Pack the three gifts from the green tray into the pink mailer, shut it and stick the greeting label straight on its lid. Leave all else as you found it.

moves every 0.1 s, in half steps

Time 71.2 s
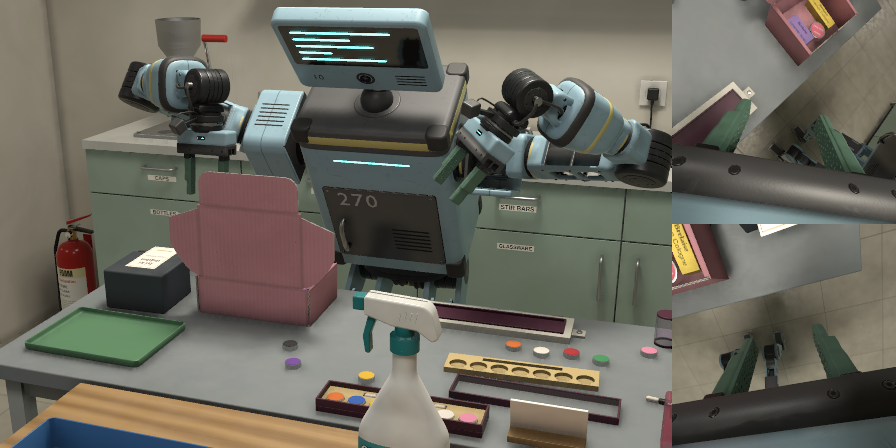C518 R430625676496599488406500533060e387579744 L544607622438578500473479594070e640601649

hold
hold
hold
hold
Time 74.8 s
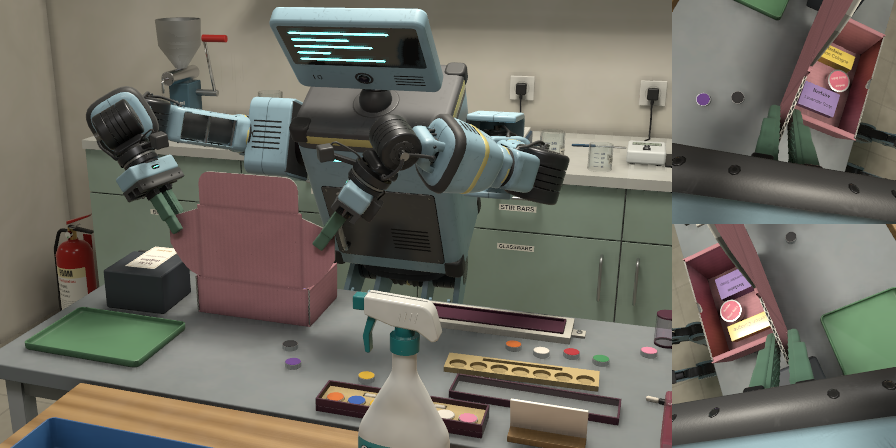C518 R428624616552581472451501413010e394590707 L489622595442581509515500599010e585602625

R511512500500532500500 L492514507500468500500
R506504506500548500497 L499504509498452501500e534480507
R507502508500560500500 L500502511498440501500
R506502511500566500504 L500500513500434500500
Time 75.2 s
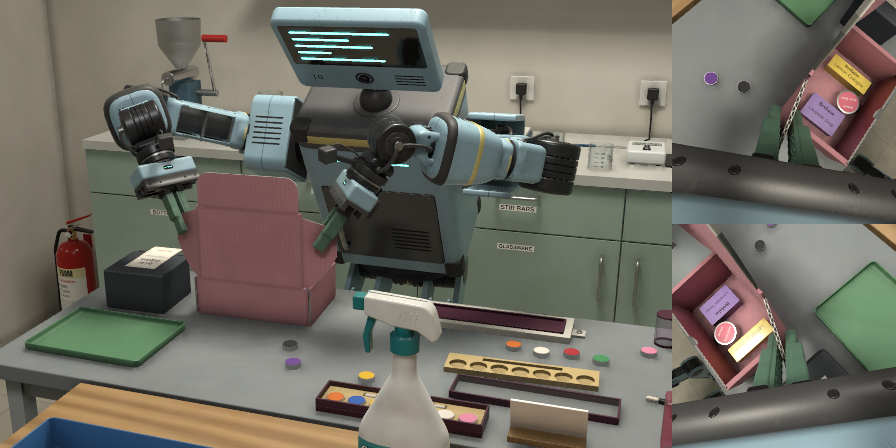C518 R431625617537581454422500438006e391587715 L488624597443581486477501597010e591598626

R506502511500568500500 L498500513500432500500
R510500509500568500500 L498500513500434500500
R513500508500566500497 L497498514500434500500e473458508
R513498506500564500500 L494498513500434500500e460458508
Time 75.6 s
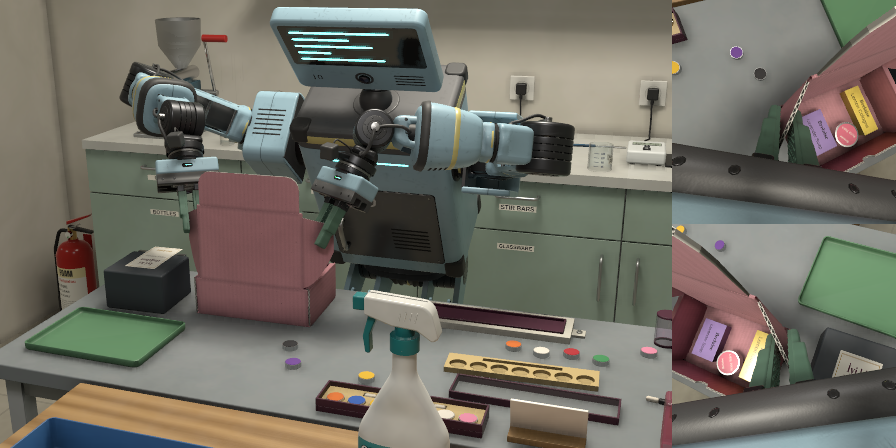C518 R433626619511581442402500481009e393577721 L487624600456581461434500575010e589591627

R512498504500566500500 L491498512501434502500e448462508
R512500504499564498500e537464472 L491500512501438502500
R507500502499542498500e518490479 L496500508500460500500
hold
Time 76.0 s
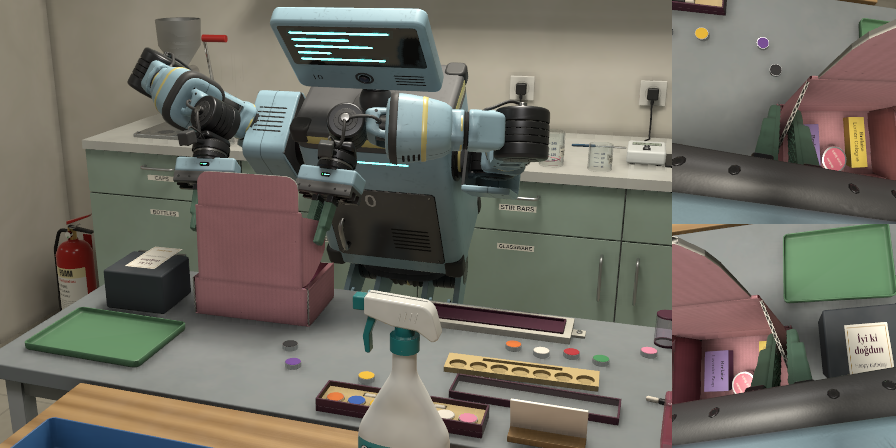C518 R435625620491581442401501517009e400569716 L486624602471580448412500548010e579584629

hold
R500500500502500499504
hold
R501498502500500500497
